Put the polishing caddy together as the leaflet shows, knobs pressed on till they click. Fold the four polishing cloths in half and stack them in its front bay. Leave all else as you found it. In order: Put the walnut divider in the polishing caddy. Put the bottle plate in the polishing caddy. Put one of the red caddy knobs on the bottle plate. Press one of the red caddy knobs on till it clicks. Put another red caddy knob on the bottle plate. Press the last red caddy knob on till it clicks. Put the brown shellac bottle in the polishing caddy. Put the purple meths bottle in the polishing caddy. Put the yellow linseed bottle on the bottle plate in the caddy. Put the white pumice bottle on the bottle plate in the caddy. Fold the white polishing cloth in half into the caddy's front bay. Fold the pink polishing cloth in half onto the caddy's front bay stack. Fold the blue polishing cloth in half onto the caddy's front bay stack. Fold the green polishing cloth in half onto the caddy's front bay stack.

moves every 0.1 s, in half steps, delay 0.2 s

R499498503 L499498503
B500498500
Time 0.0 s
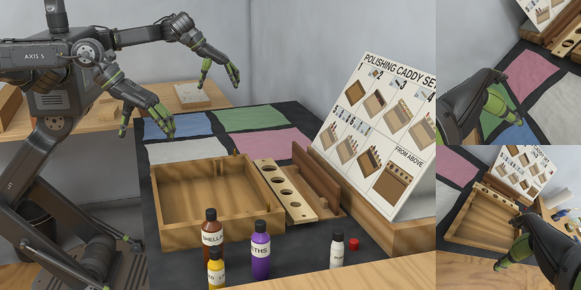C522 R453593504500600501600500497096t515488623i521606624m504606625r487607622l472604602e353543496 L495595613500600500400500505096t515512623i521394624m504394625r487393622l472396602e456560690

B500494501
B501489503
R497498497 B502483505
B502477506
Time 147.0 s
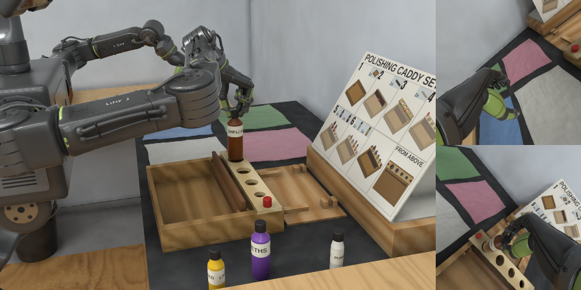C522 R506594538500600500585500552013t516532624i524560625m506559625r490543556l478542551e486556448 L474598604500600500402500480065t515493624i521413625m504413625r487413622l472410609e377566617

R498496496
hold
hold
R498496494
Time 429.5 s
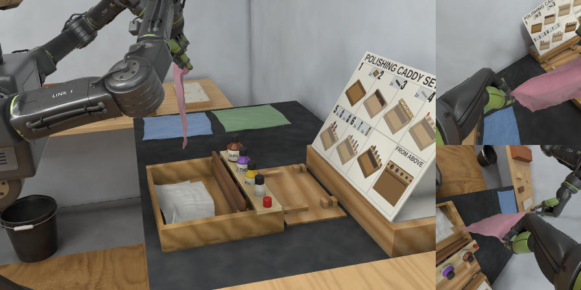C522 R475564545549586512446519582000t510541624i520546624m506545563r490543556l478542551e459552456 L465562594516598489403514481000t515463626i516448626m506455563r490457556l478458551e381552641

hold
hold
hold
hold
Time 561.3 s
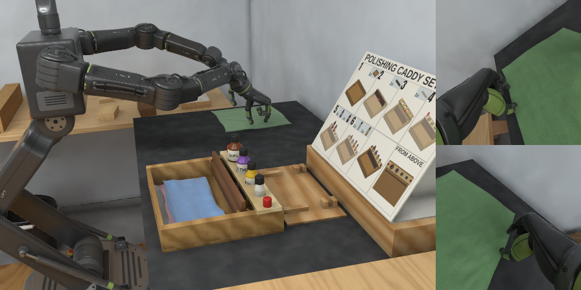C522 R531638645500600506597498525024t515520624i515574625m506544574r490540566l479539559e456589577 L518638697503600494403502475023t515480624i515426625m506456574r490460566l479461560e422570720

R498508501 L500508496
R498506501 L498506496
L498502496
hold
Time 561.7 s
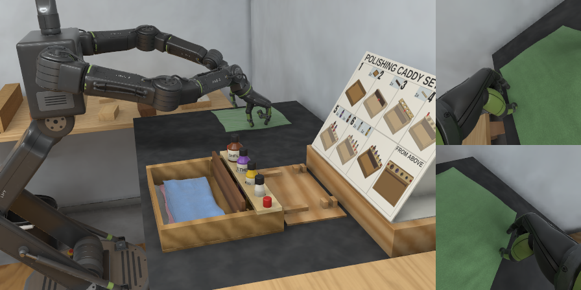C522 R531641646500600506597498525024t515520624i515574625m506544574r490540566l479539559e456590578 L519640697503600494403502475023t515480624i515426625m506456574r490460566l479461560e423571719

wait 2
R497500499 L497498499
R499502498 L497502499
R500502500 L497504499
R500502500 L497502499
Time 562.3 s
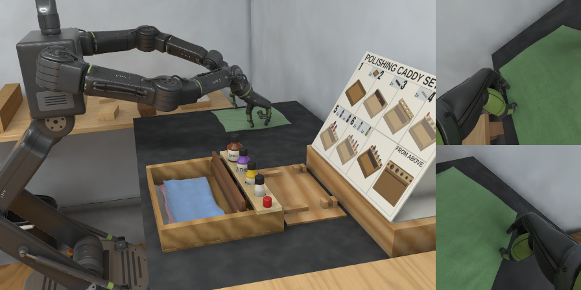C522 R531641646500600506597498525024t515520624i515574625m506544574r490540566l479539559e456591579 L519640697503600494403502475023t515480624i515426625m506456574r490460566l479461560e423572719

L497500499
hold
hold
hold
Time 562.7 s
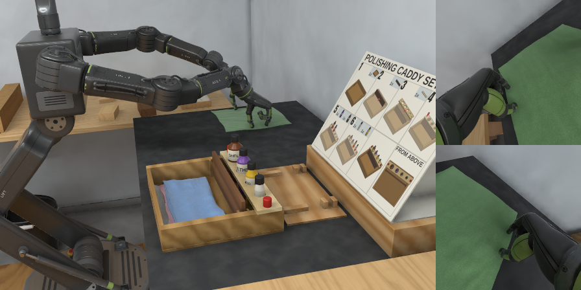C522 R532641646500600506597499525025t515519624i515574625m506544574r490540566l479539559e456590580 L519641697503600494403502475023t515480624i515426625m506456574r490460566l479461560e423572719

Rt501502500
R497502499 L497502499
R497504499 L497504499
L497504499
L497506499
Rt501502500
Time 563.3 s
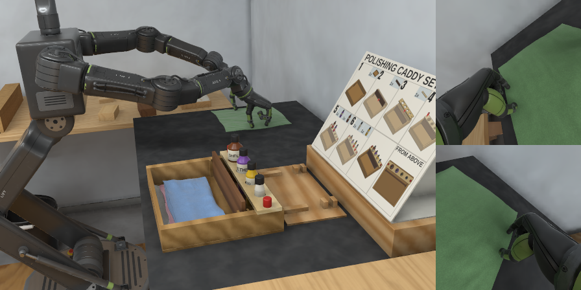C522 R531641646500600506597498525025t515519624i515574625m506544574r490540566l479539559e456590580 L519642696503600494403502475023t515480624i515426625m506456574r490460566l479461560e423573718

R499506498 Lt501501500
hold
Rt501503500
hold
R497504499
hold
Lt501501501
L497506499
hold
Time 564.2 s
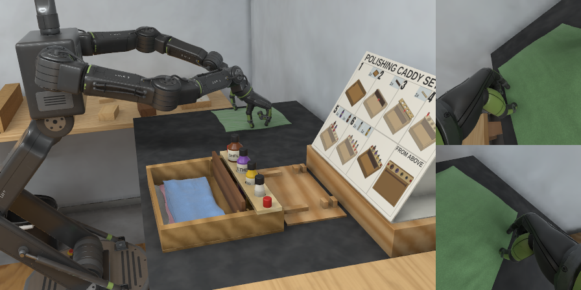C522 R531641646500600506597499525024t515520625i515574625m506544574r490540566l479539559e456590580 L519642696503600494403502475024t515480624i515427625m506456574r490460566l479461560e423573718

Lt501502500
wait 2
R499506498 L497506499501500502500
R499506498501500502500
Rt502503499 L497504499501500502500t502502501
R499504498499502503500 L497506499501500502500
L497506499501500502500
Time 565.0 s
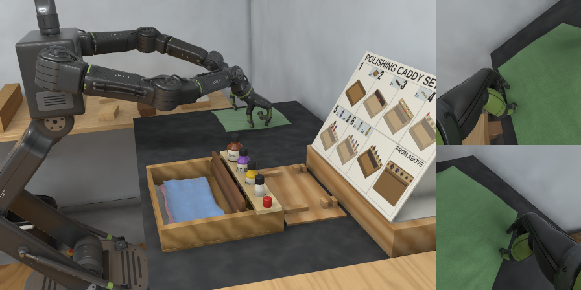C522 R532641646499600506597500525024t515519624i515574625m506544574r490540566l479539559e456590580 L519642697502600495403500475024t515480624i515426625m506456574r490460566l479461560e424573718

R497504499t500501500 L497506499
Rt499499501i499501501 L497504499501500502500
Rt499498501
R497506497 Li499499500
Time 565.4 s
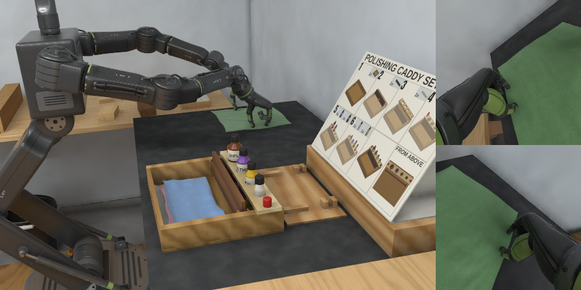C522 R532641646499600506597500524022t516522624i515573625m506544574r490540566l479539559e456590581 L519642697501600495403499476024t515480625i515427625m506456574r490460566l479461560e424573717

Lt501501500
Rt499499500
Ri500502500
Rt499505500i500494500 Lt500495500i500510501
Lt500494500
R497506497t499506500 L496506500i500506500
Rt500505500i500497500 Lt500494500i501503499
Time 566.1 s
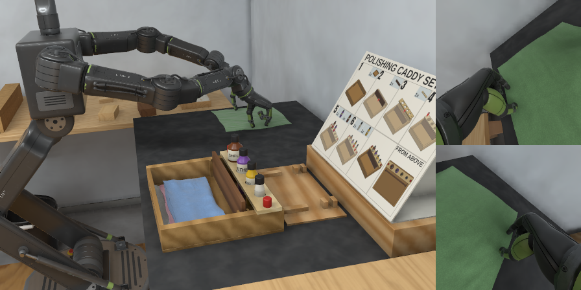C522 R532641646499600506597499524019t515523625i515572626m506544574r490540566l479539559e456590581 L519641697501600495403500476019t515477625i515429627m506456574r490460566l479461560e424573717

Rt500505500 Lt500495500
Rt501505499i501491498 L493506499t500497499i501509498
Rt501512497i502483496m500500497r500500498l500500498 Lt500491497i501517496m500500498r500500498l500499498
Rt501518494i503476493r500500497 Lt501485495i503524493m500500497r500500497l500500497
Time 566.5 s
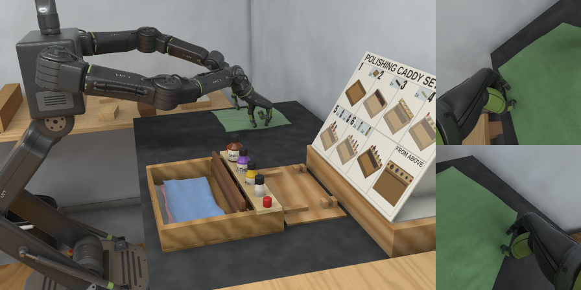C522 R532641646499600506597499524014t515529625i515571626m506544574r490540566l479539559e456590581 L519641697501600495403500475014t515471625i515429626m506456574r490460566l479461560e424573717

Ri503480494m500500497l501500497 Lt501484495i503521493m500500497r500500497l501500497
R495502498500500500500t501510496i502488496m500500497r500500497 Lm500500497r500500497l501500497
R497502497t501509497m500500497r500500497l501501498 L497500499t501492497i501506498m500500497r500500497
R497504497t501510497m500500497l500500498 Lt499510504i498487505m500501503r500500502l500500502
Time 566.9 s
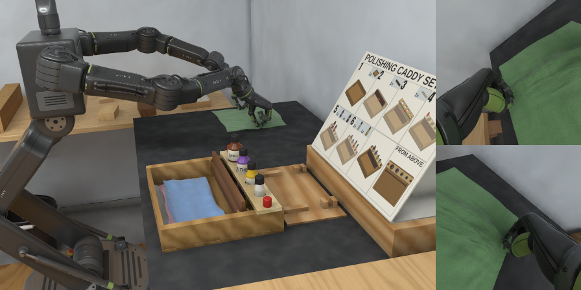C522 R532642646499600506597500524000t516539621i517555622m507544570r490540563l479539556e456590581 L519642697500600495403499475000t516460621i517450621m506456570r490460563l479461556e424573717

R497498499t501509497m500500497r500500497l500500498 L497498499t499512504r500500502l500501503
Rt501510497i502489497m500500497l500500498 L497498499t499514504r500500502
Ri502489496m500500497r500501497l500501498 Lt499512502i498491502m500499502r500500502l500500502
Ri502488496m500500497l500501498 Lt499510502i498492502
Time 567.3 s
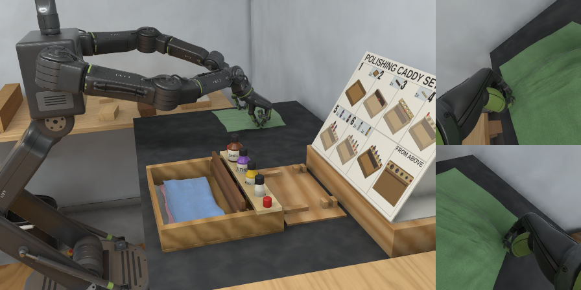C522 R532642646499600506597500524000t516540622i517555623m507544566r490540559l479540554e456590581 L519642696501600495403499475002t515467624i516441625m506457573r491460564l479462558e424573717

Rt500512496 Lt499509501i498493501
Rt500507498i501492498m500501498r500501498l500501499 Li499493501
Rt499504499i500495499l500501499 L495498498
Rt499502500i500497500r499501499 L495492498t500504501i499494501
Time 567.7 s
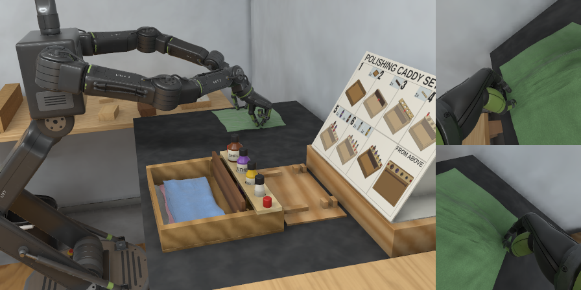C522 R532641646499600506597500524000t516539623i517555624m507544563r490541557l478541552e456590581 L519642696501600495403499475010t515472625i515438625m506456574r491460566l479461559e424573717

Rt499501500i499499500m500500501r499501500
Rt499501500m500499503r500500502l500499502 Lt501495499i500499500
Rt499500500i499500500m500499504r500500503l501499503 Lt500494499i500503500
Ri500501500m500499504r500499504l501499503 Lt500494499i500504499
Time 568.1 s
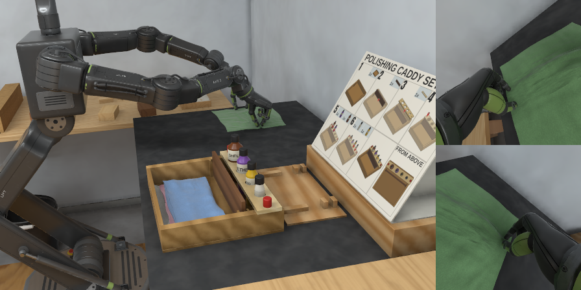C522 R532642646499600506597500524000t516539623i516555624m507545564r490542557l478541551e456590581 L518641696500600495403499475016t515475625i515433626m506456575r491460566l479461559e424572718

Rt500499500m500500504r500499503l501499503 L497496497
Rr500499503 Lt500500499i500500499
Rt500498501i500501501m500500503l500499502 Lt500513500i500487500
Rr500500502 Lt500516500i500485500
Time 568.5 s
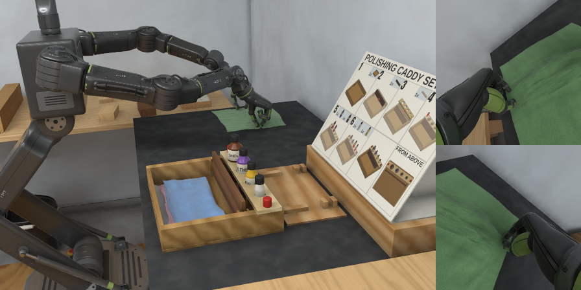C522 R532642646499600506597500524000t516538623i516555624m507544569r490541561l479540555e456590581 L518641696500600495403499475009t515470624i515436625m506456574r491460566l479461559e424572718

Rt499498501m500500502l500500502 Li500488500
hold
Rt499499500r500500501
Rm499500501
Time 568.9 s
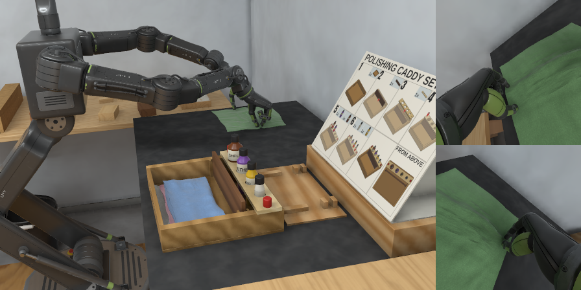C522 R532642646499600506597500524000t516538624i517555625m507544571r490541563l478539557e456590581 L518641696500600495403499475031t515485624i515421625m506456574r491460566l479461559e424572718

hold
hold
Rr500500501
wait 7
L499498498
L499500498
L497502499
L497504499
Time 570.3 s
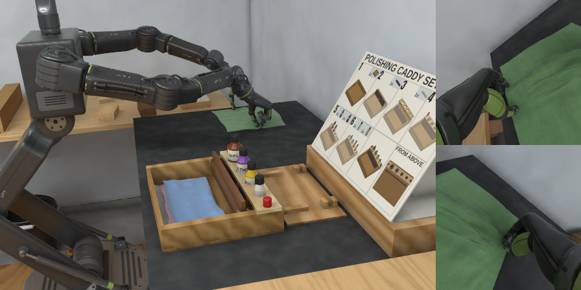C522 R532642646499600506597500524000t516538623i517555625m506544572r490541564l478540558e456590581 L518641696500600495403499475032t515486624i515421625m506456574r491460566l479461559e424572717

hold
hold
hold
hold
hold
